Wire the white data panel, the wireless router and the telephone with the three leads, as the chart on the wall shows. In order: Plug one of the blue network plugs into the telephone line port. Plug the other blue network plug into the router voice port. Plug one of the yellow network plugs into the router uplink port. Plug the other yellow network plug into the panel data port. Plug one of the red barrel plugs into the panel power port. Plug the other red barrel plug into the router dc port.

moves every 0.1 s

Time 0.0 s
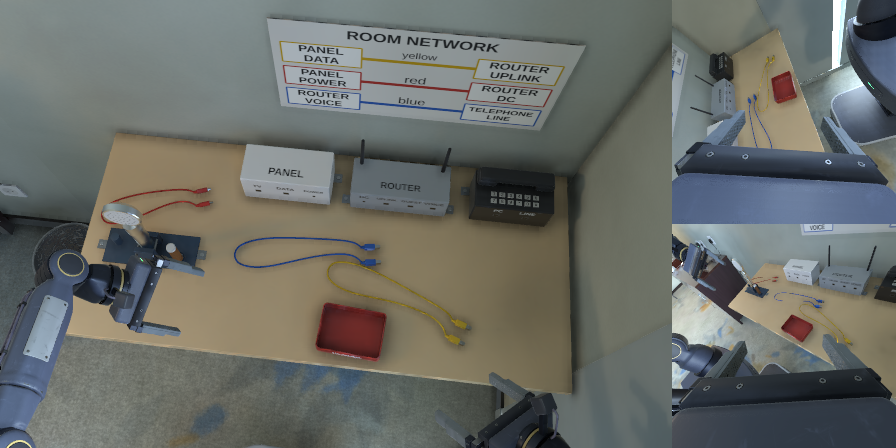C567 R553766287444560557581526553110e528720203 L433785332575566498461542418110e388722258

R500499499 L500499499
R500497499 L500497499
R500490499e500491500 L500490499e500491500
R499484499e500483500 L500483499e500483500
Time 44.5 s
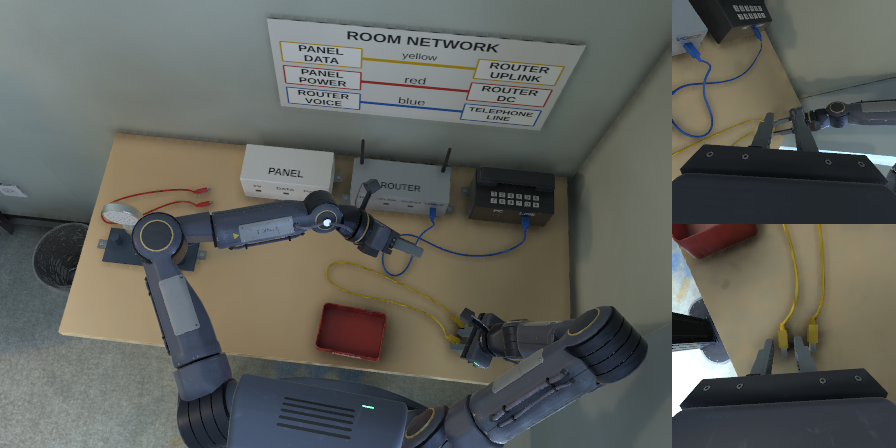C567 R570866332462591519546500589028e602738302 L543815368584552484534426442029e418777359

R499499499501500500471
hold
hold
hold
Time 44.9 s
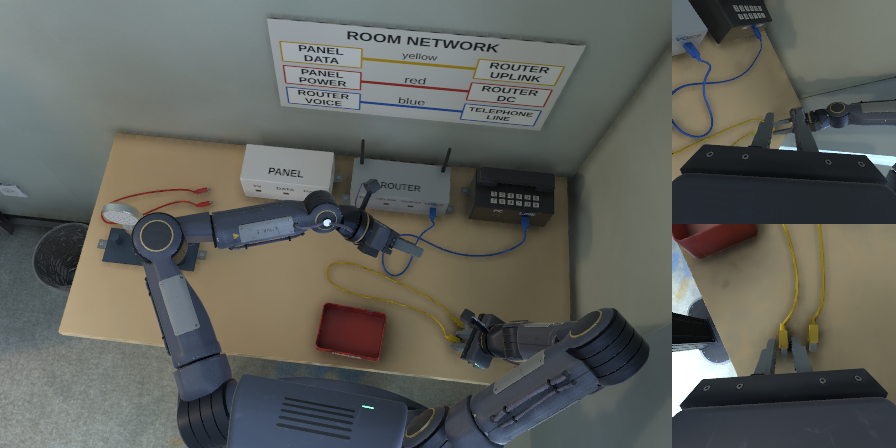C567 R570866332462590520546500589014e602738301 L543815368584552484534426442029e418777359

hold
hold
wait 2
R499486500
R499473501500499500500
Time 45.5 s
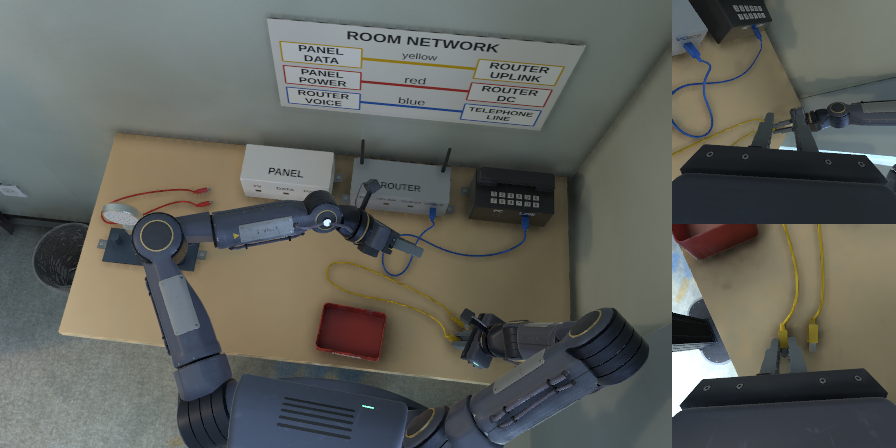C567 R570865332462590520546500589011e601736301 L543815368584552484534426442029e418777359

R499466505503494500500
R497466510506489501500
R497470514509486501500
R497475515510485502500
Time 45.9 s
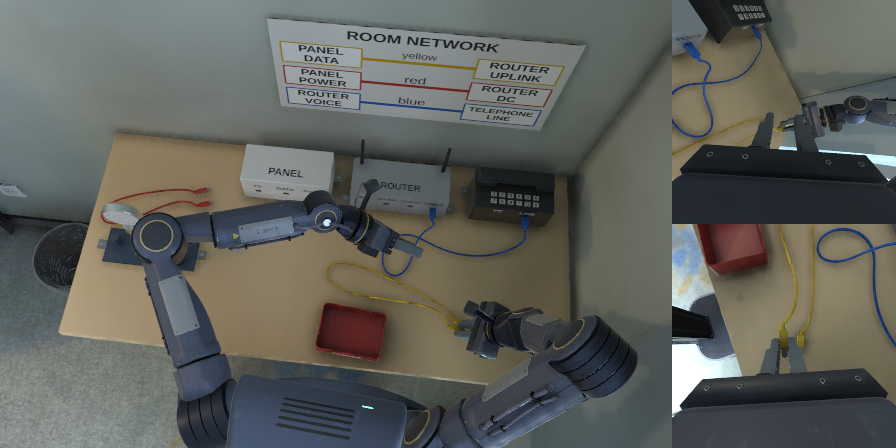C567 R569851336459589521534493594011e592726294 L543815368584552484534426442029e418777359

R497477516510484502500
R497478518511484502500
R496479519511484502500
R496481519511485502500
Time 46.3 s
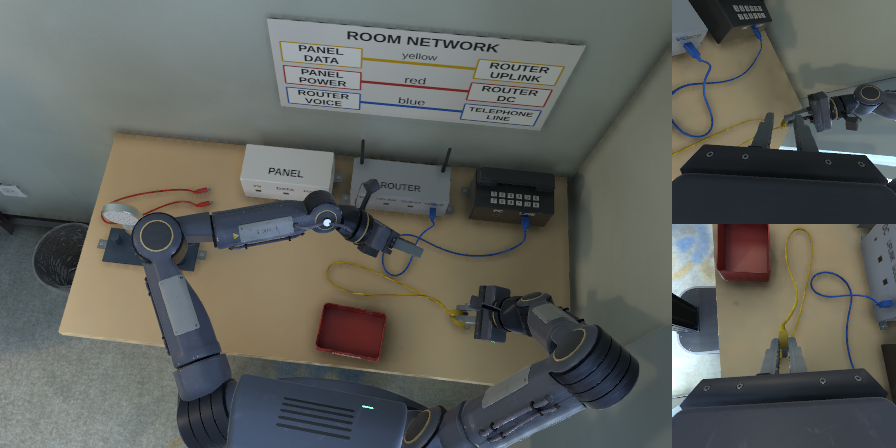C567 R568842343452584524513480597011e591725291 L543815368584552484534426442029e418777359

R496482521512485501500
R497483521512485501500
R496484521513485501500
R496484521513485501500
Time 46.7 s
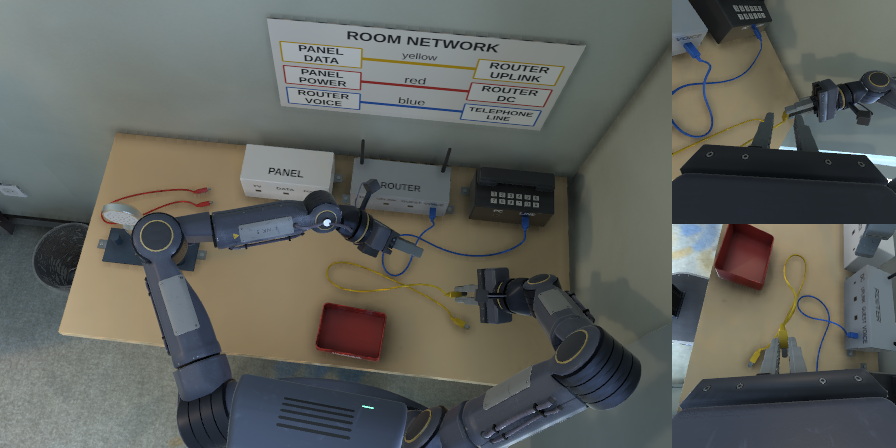C567 R567835352445579527492463593011e592725291 L543815368584552484534426442029e418777359

R496486520513486501500
R497487519513487501500
R497488518514487501500
R497488517514487500500
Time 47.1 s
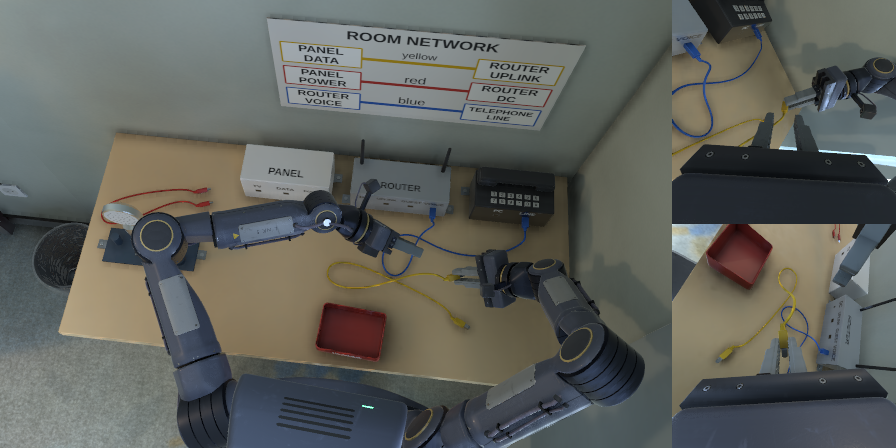C567 R566830360438573529475447581011e595727293 L543815368584552484534426442029e418777359

R497490514513488500500
R497491512512490500500
R497492511509492501500
R498492510506494500500
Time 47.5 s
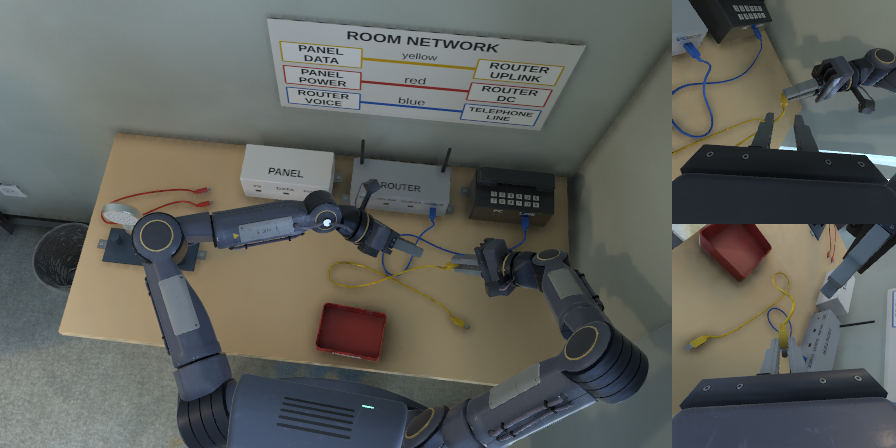C567 R565827366434568531464435567011e597730294 L543815368584552484534426442029e418777359

R498494507504497500500
hold
hold
hold
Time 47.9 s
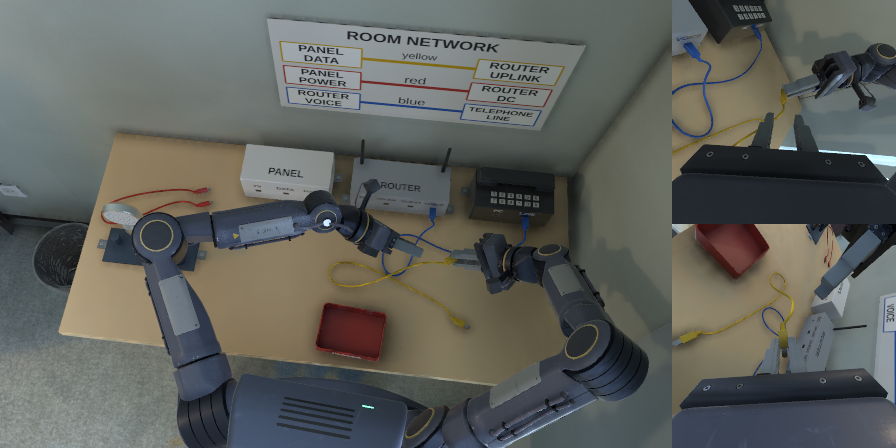C567 R564825368433567532463432563011e597730294 L543815368584552484534426442029e418777359

L508505498
L517511496
R500500499 L526516494
L529518493
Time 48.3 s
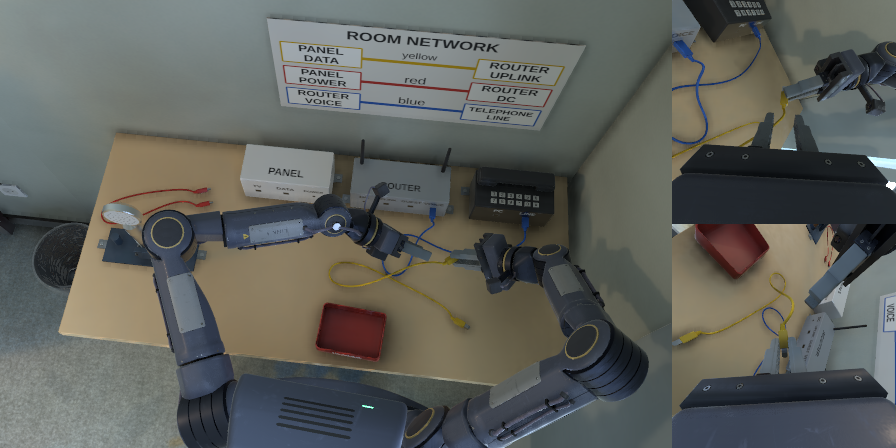C567 R564825368433567532463432564011e597730294 L549819367584552484534426442029e424778361

L529517494
L524515495
L519512496
L513508496
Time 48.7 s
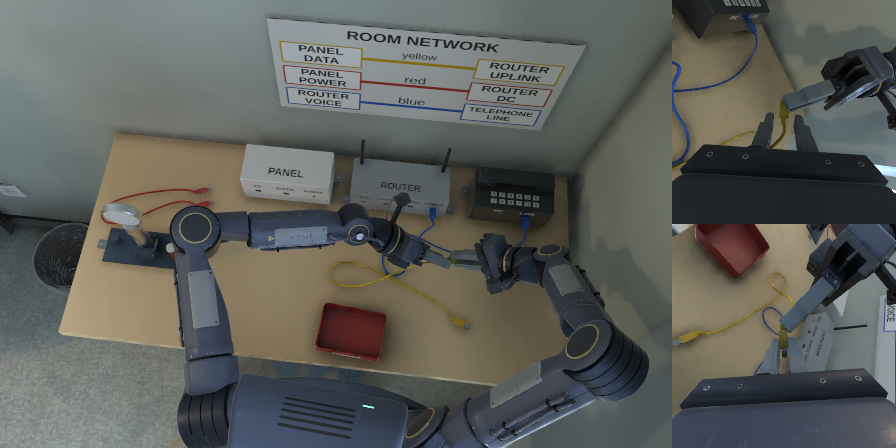C567 R564826368433567532463432564011e597730294 L560826365584552484534426442029e434781364

L507504497
hold
L499499499
L499499499500500500471
L499499499
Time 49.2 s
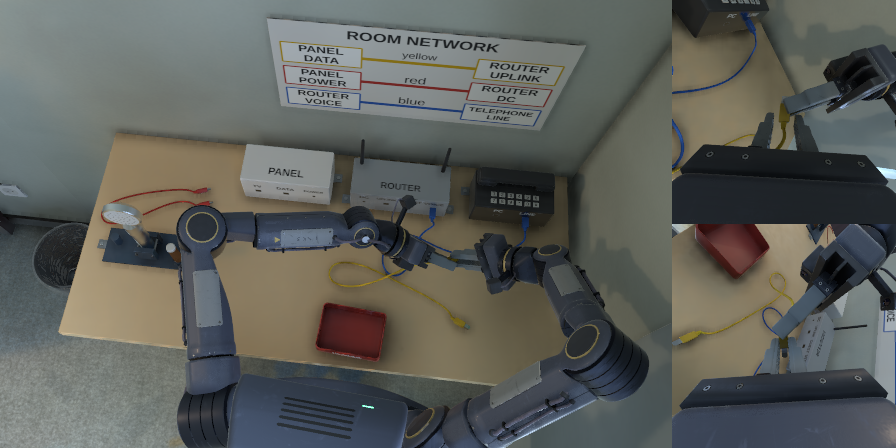C567 R564826368433567532463432564011e597730294 L562827365584552484534426442029e436781364

hold
hold
hold
hold
hold
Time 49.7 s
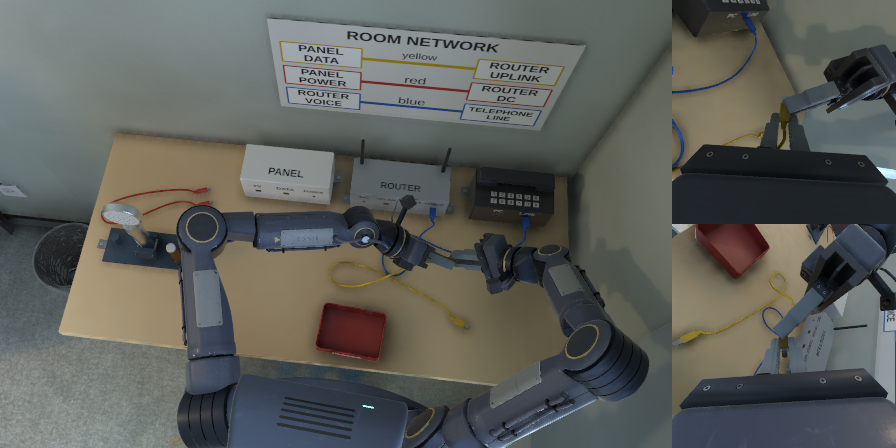C567 R564826368433567532463432564011e597730294 L562827365584552484535426442014e436781364

hold
R499499499500500500517
hold
hold
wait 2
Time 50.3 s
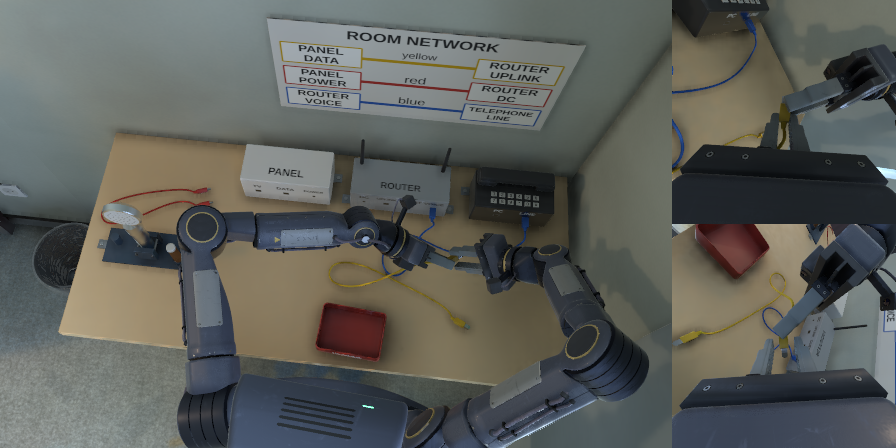C567 R564826368433567532463432564028e597730294 L562827365584552484534426442014e436781364

hold
R503495497
R511488494
R516480487
R517476478
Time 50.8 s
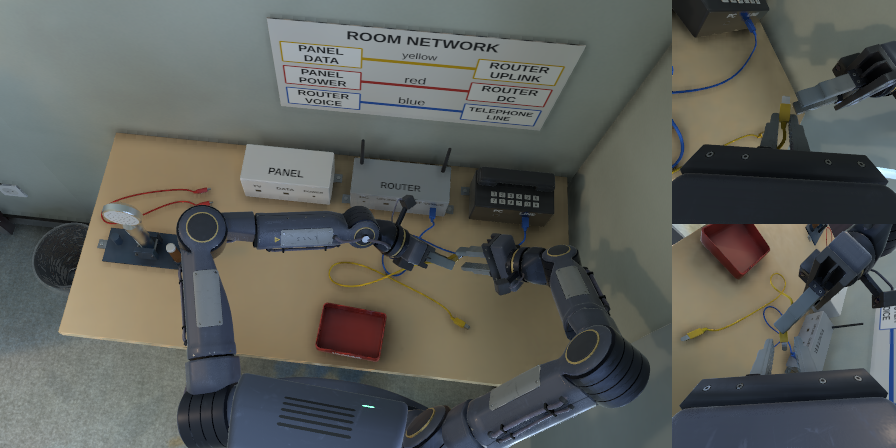C567 R568821366433567532463432564028e596728291 L562827365584552484534426442014e436781364

R511474469 L496500502501498501500
R505475462 L489502507503496504500
R500478460 L484505511504493508500
R498481462 L483507513505490510500e509450488
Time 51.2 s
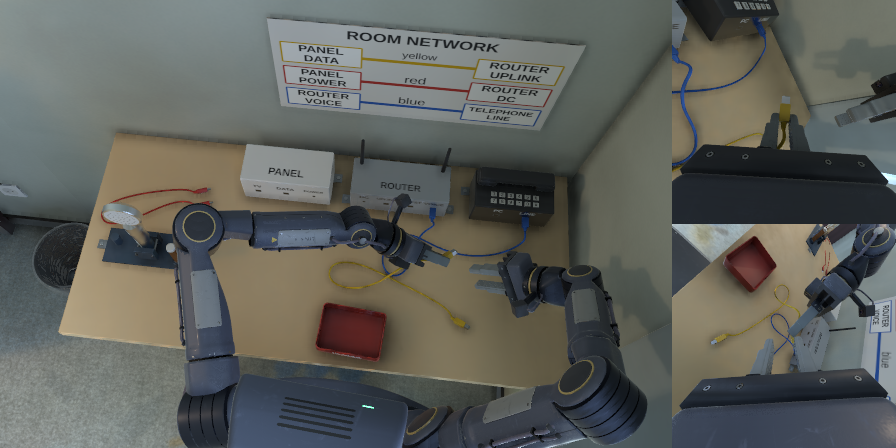C567 R572811351433567532463432564028e589720278 L559828368582557490542430442014e436775363

R498485468 L484510515507487512500e517441483
R498488474 L482511518508486513500e525439478
R498492484 L480513519507486513500e531445475
R499496492 L479513521507486512500e539449470
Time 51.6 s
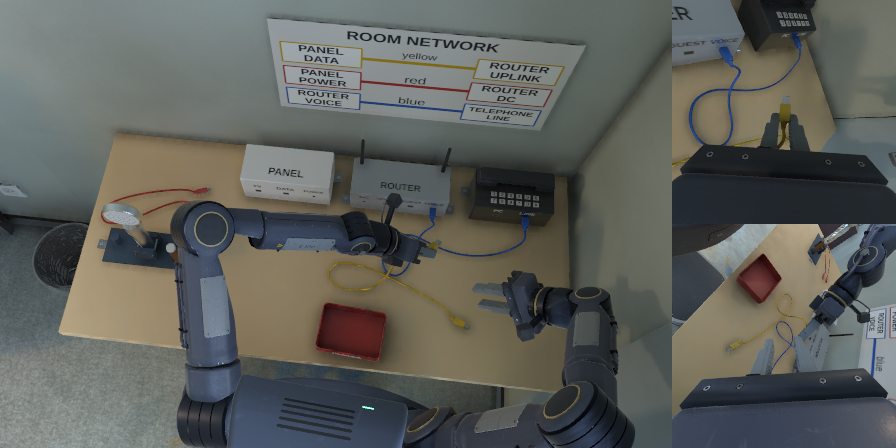C567 R571806341433567532463432564028e582716270 L552833375571570510563445446014e445751355

L479515521508486512500e547455467
L479516522508486513500
L478516522508486513500
L478517523508485512500
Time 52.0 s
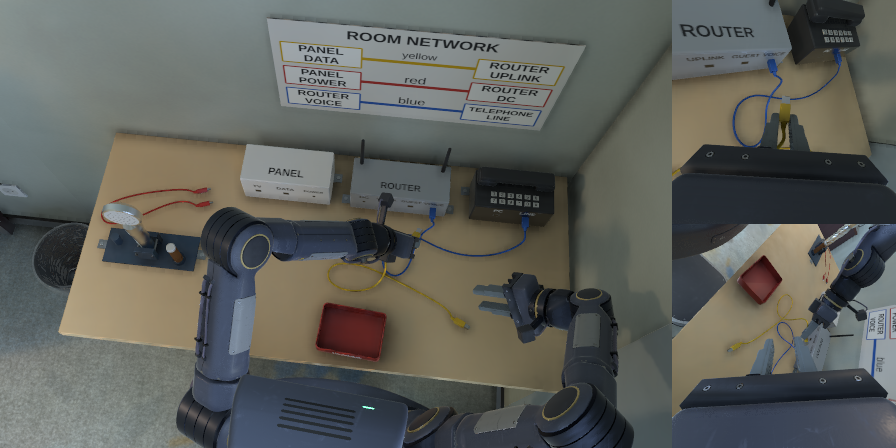C567 R571806340433567532463432564028e582716270 L543840384554579530581462455014e464736342

L479518523509485512500
L480518522509485512500
L481518521509486512500
L482518521509486512500
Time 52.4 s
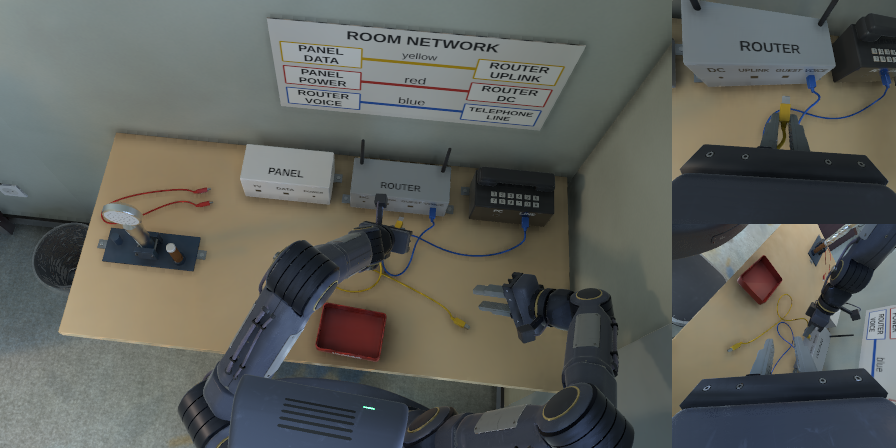C567 R571806340433567532463432564028e582716270 L536847393533581549593481470014e491736326

L484519519509486512500
L487519517509487511500
L490519515507490509500
L492520514505493506500
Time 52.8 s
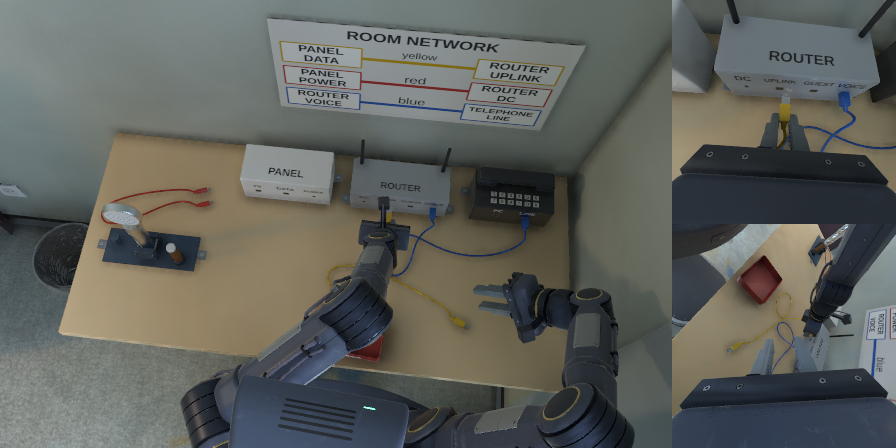C567 R571806340433567532463432564028e582716270 L531854401512578562599497485014e510749316

L494517510
hold
L499502500
hold
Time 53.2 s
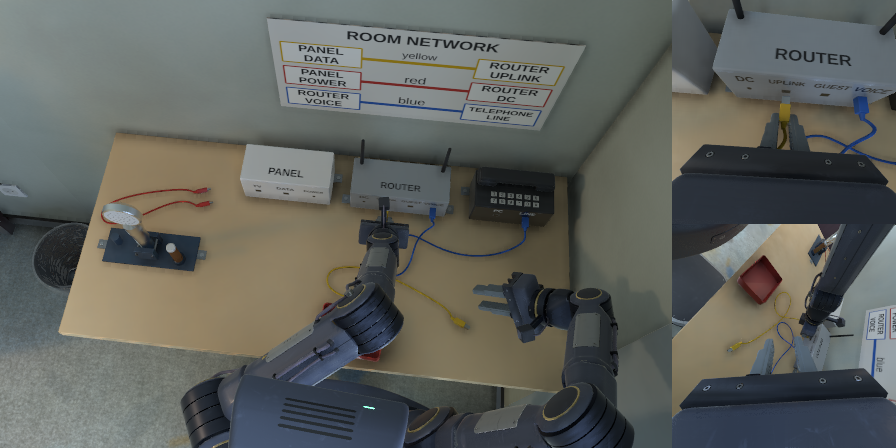C567 R571806340433567532463432564028e582716270 L530859404508576564599500488014e514754316

hold
L498500500
L498500502500499500500
L499500503
L500500504
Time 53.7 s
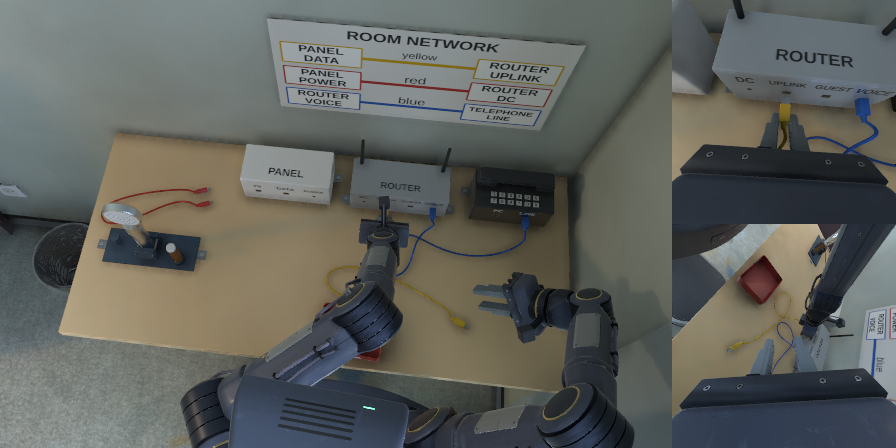C567 R571806340433567532463432564028e582716270 L530859405507577564599500489014e514755317

L499500504
L499500504e493499510
L500499504e493498510
L500498505500500500500e495499508
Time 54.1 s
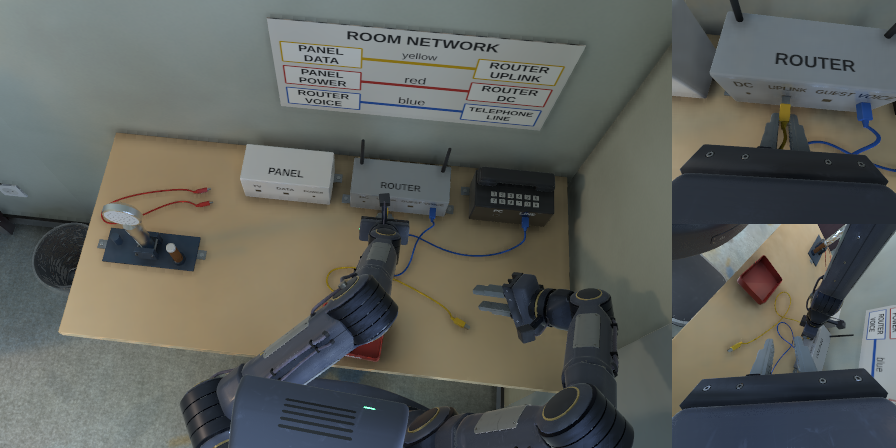C567 R571806340433567532463432564028e582716270 L530859407507577564599500489014e511754321

L500499505e497501506
L500499506e498502505
L499499506
L499499506
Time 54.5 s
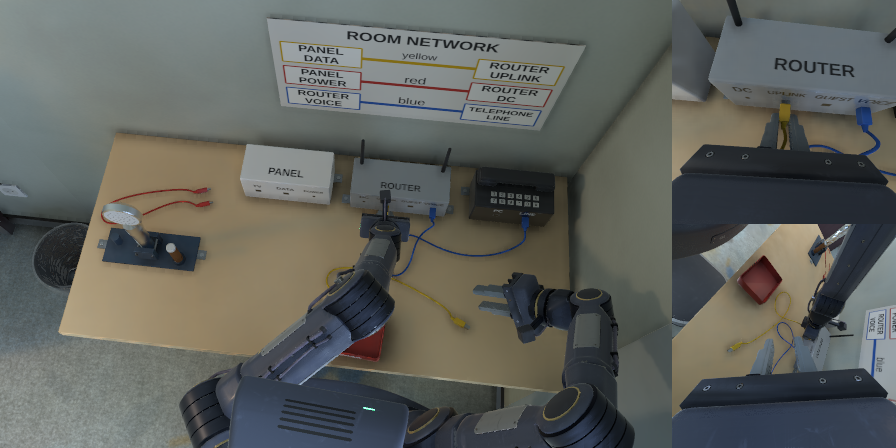C567 R571806340433567532463432564028e582716270 L530859408507577563599500489014e510754322

L500499508
L500500509
L500500509
hold
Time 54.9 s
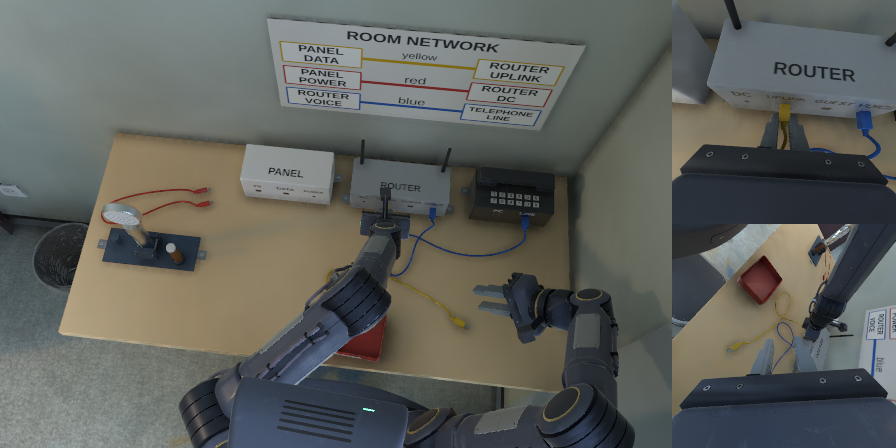C567 R571806340433567532463432564028e582716270 L530859410507577563599500489014e509754324

hold
L499500503
L499500500500500500515
hold
hold
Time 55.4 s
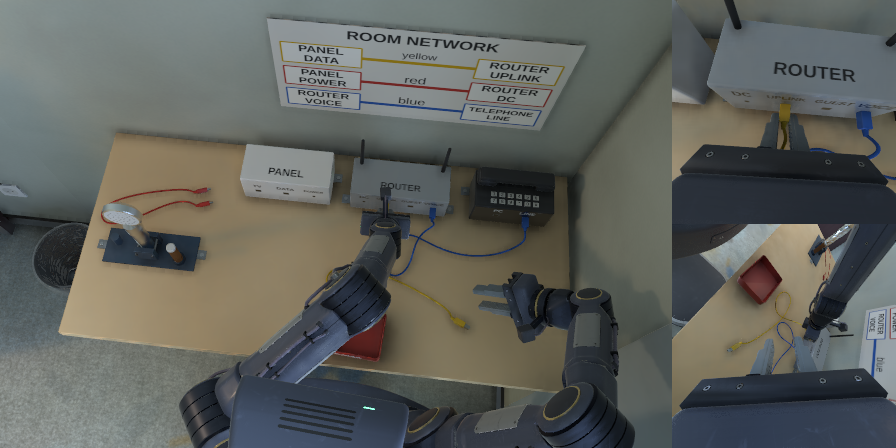C567 R571806340433567532463432564028e582716270 L530859410507577563599500489014e509754324

hold
hold
hold
L499497498
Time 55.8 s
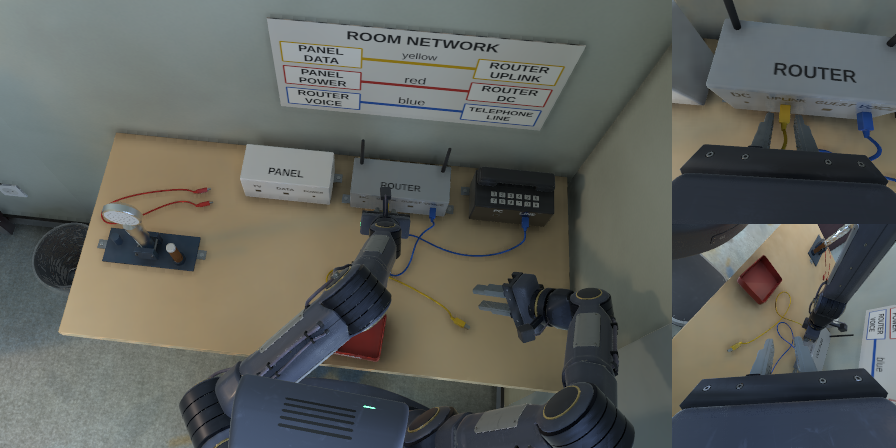C567 R571806340433567532463432564028e582716270 L530859410507577563599500489029e509754324

R500504498496503500500 L498488493
R502509498493506500500 L497478488
R504513497489510500500 L493470482500501498500
R505514497487512499500 L488469477498503495500
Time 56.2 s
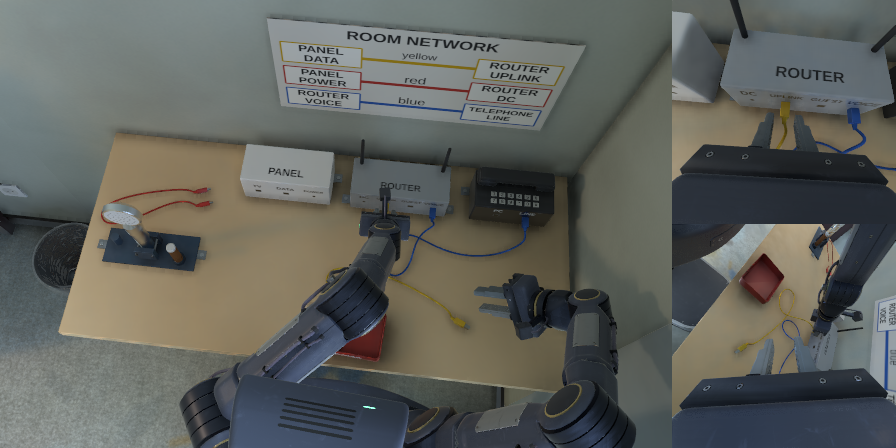C567 R573810340435570531469439572028e583716271 L529852406508577563599499489029e507747320

R505515497486513499500 L483471476497506491500
R505516497486513499500 L480473476496508488500
R507519497486514499500 L477475477495510487500
R507521496486515499500 L474475476495510486500
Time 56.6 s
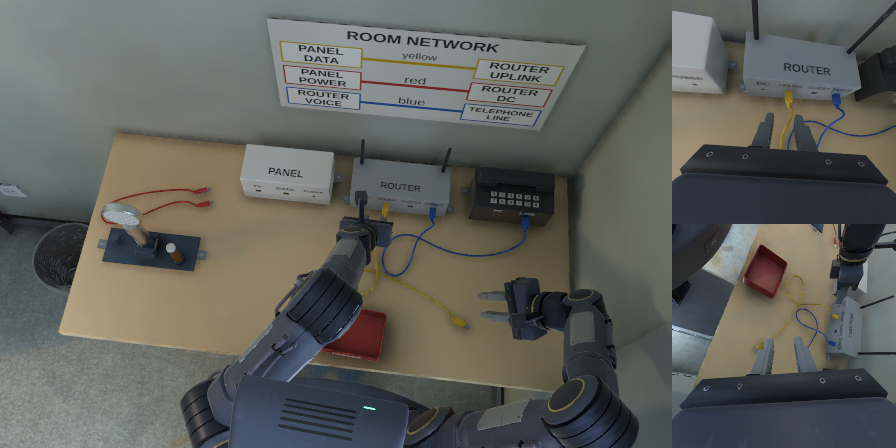C567 R576817339441576528483455588028e584717273 L522840396526578557596484478029e494732317

R506522496487515499500 L472477477495510486500e434469513
R507523496487515498500 L471476477494510486500e424473515
R506524497488515498500 L471477479494509486500e422480513
R506525497488516498500 L472478479495510486500e427486507
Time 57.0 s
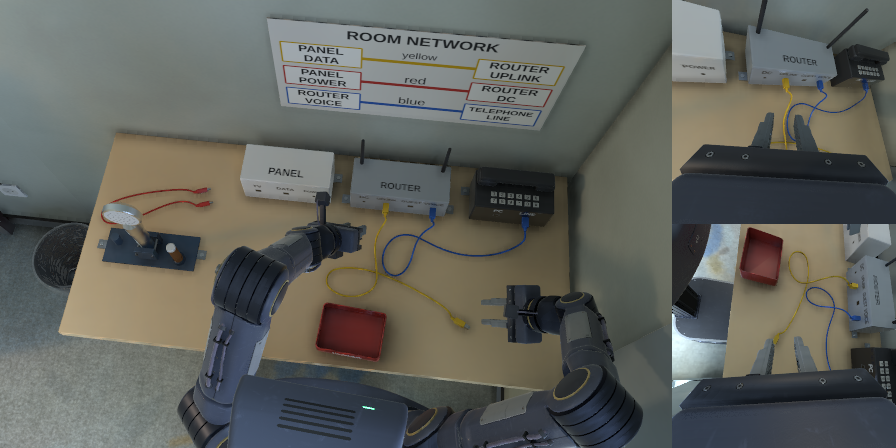C567 R578827338448582525503473596028e587719277 L510831387548574546587463468029e466721321

R505526497488516498500 L473480480495510486500
R505527497488516498500 L474482481494510486500
R503527498489516498500 L478486483494510487500
R502528499490516498500 L482488485494510487500
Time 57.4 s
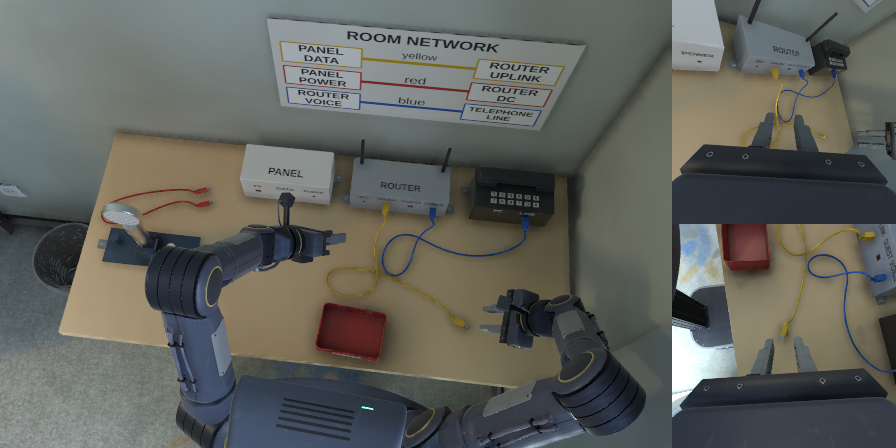C567 R581838337455587521525489596028e591722283 L500823379568566533573445460029e446718321

R500529500490516498500 L486491488495509488500
R499530500491515498500 L491494491495508490500
R496530501494510498500 L497499494496506492500
R494526501498505499500 L501501497498504495500
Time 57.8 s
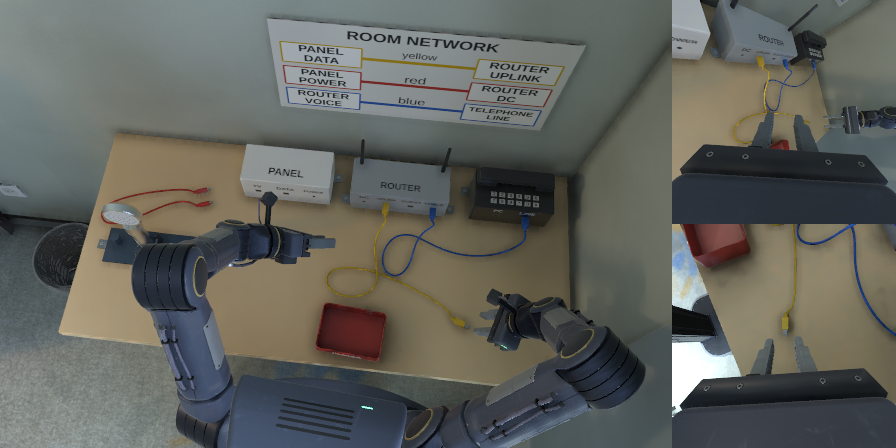C567 R580851338462590519544500590028e595728293 L497821376580557521560432457029e441720324

R495516501 L502501498499502497500
hold
R500499499500500499500
hold
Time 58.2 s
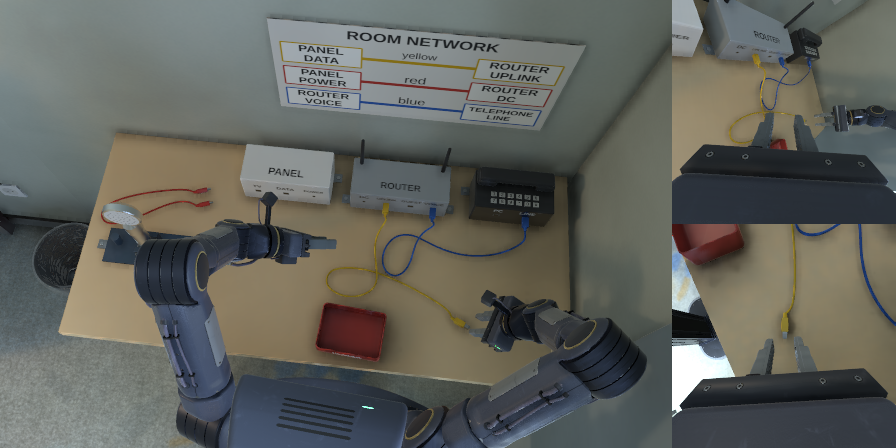C567 R579855338462591519545500589028e597730295 L497821375581555519557430457029e441721325

hold
R495507502500503500500
R491515504500505500500
R488521505500506500500
